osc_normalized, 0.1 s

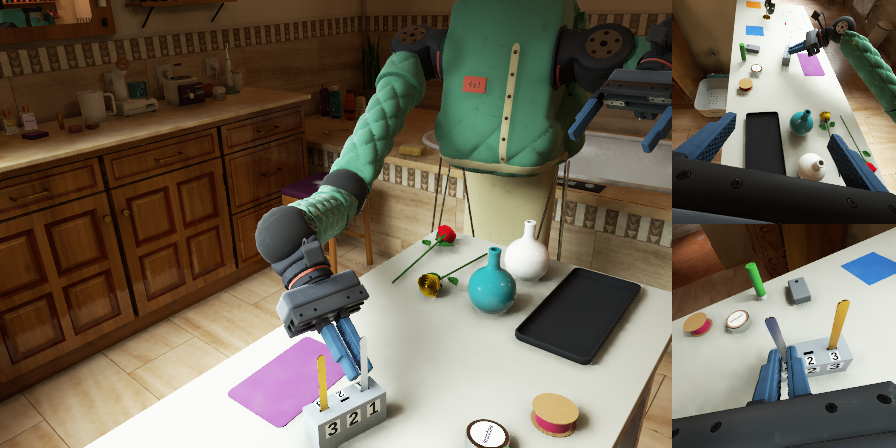R 1077 132 74, 35 74 -57, 91 -42 1, 9. L 639 337 286, 72 -32 -61, -43 -90 -4, 110. Camera 1545 415 511, -77 -50 -40, -53 85 -4

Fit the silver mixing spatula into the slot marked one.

[0.000, 0.000, 0.000, 0.000, 0.000, 0.000, 0.49, 0.000, 0.000, 0.000, 0.000, 0.000, 0.000, -1.00]
